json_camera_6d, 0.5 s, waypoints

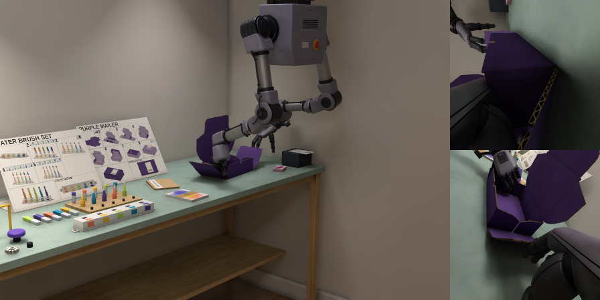R 209 3 3167, -3 98 19, -94 4 -34, 85, tips 15 -2 126, 25 97 126, 5 100 125, -15 98 121, -38 96 106. L -70 102 2912, -63 48 61, -59 21 -78, 0, tips 13 -35 109, 21 -48 108, 5 -45 61, -12 -43 56, -28 -40 51. Base. Camera 693, 0 -98 -19
{"right": {"position": [0.209, 0.003, 3.167], "rotation": [0.346, 0.184, -0.920, -0.938, 0.038, -0.345], "gripper": 0.085, "thumb": [0.015, -0.002, 0.126], "index": [0.025, 0.097, 0.126], "middle": [0.005, 0.100, 0.125], "ring": [-0.015, 0.098, 0.121], "little": [-0.038, 0.096, 0.106]}, "left": {"position": [-0.070, 0.102, 2.912], "rotation": [0.505, 0.850, -0.152, -0.589, 0.210, -0.780], "gripper": 0.000, "thumb": [0.013, -0.035, 0.109], "index": [0.021, -0.048, 0.108], "middle": [0.005, -0.045, 0.061], "ring": [-0.012, -0.043, 0.056], "little": [-0.028, -0.040, 0.051]}, "base": [0.000, 0.000, 0.000]}

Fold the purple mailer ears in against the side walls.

{"right": {"position": [0.153, 0.025, 3.117], "rotation": [0.626, 0.158, -0.764, -0.767, -0.057, -0.640], "gripper": 0.073, "thumb": [0.015, 0.003, 0.124], "index": [0.025, 0.091, 0.126], "middle": [0.005, 0.090, 0.125], "ring": [-0.015, 0.088, 0.121], "little": [-0.037, 0.088, 0.109]}, "left": {"position": [-0.069, 0.108, 2.912], "rotation": [0.491, 0.856, -0.159, -0.597, 0.198, -0.777], "gripper": 0.000, "thumb": [0.021, -0.064, 0.089], "index": [0.020, -0.026, 0.088], "middle": [0.005, -0.045, 0.063], "ring": [-0.012, -0.043, 0.055], "little": [-0.027, -0.040, 0.051]}, "base": [0.000, 0.000, 0.000]}
